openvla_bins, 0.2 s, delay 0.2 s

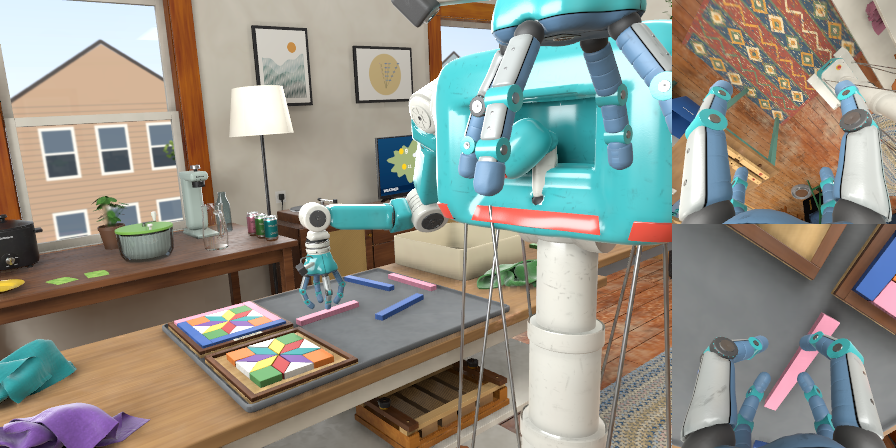R -30 193 1283, 10 98 16, -32 -12 94, 48, tips 0 -31 123, 31 0 123, 0 31 123, -31 0 123. L 142 -38 322, 7 98 17, -59 -10 80, 126, tips 0 73 123, 73 0 123, 0 -73 123, -73 0 123. Base. Camera 479, -7 -98 -18

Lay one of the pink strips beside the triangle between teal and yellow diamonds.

131 130 140 132 155 134 97 128 128 128 128 128 128 128 128 128 128 128 128 128 128 128 128 128 128 255 128 128 128 128 128 128 128 128 128 128 128 128 128 128 128
